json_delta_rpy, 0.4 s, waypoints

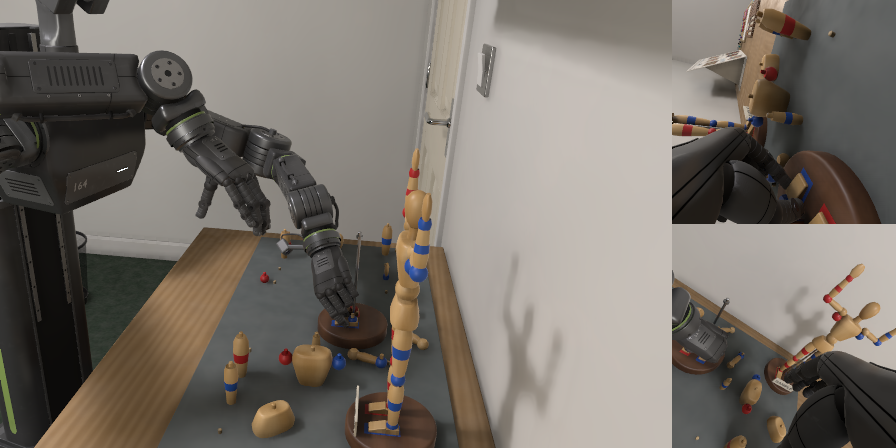R 529 -208 243, 0 0 -100, 100 0 0, 81, tips 13 -10 103, 18 89 104, 3 90 105, -11 90 102, -24 88 86. L 665 -74 41, 50 11 -86, -24 97 -1, 4, tips 13 -29 104, 13 -52 105, 6 -38 52, -8 -36 47, -18 -35 43. Base. Camera 892 -852 538, -29 88 -38, 94 33 6

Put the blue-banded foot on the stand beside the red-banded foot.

{"right": {"position": {"x": 0.2, "y": 0.0, "z": -0.2}}, "left": {"position": {"x": 0.6, "y": 0.0, "z": 0.7}, "grip": 0.03, "thumb": {"thumb_x": 0.4, "thumb_y": 0.6, "thumb_z": 0.0}, "index": {"index_x": 0.0, "index_y": -0.1, "index_z": 0.0}, "middle": {"middle_x": 0.0, "middle_y": 0.0, "middle_z": -0.1}, "ring": {"ring_x": -0.1, "ring_y": -0.1, "ring_z": -0.3}, "little": {"little_x": 0.3, "little_y": -0.1, "little_z": 0.1}}, "base": {"forward": -0.1, "left": -0.1, "turn_left": 0.0}}
